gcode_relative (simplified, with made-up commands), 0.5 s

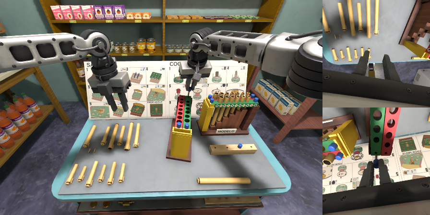R 648 -125 243, 27 1 -96, -8 100 -2, 13. L 500 144 250, -2 -12 -99, -17 -98 12, 32. Base. Head 0 39. Camera 126 0 552, 78 0 -63, 0 -100 0

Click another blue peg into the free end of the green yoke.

T1 G91 G1 X1.7 Y0.3 Z-0.7 A-1.0 B4.2 C-0.6 S0.0
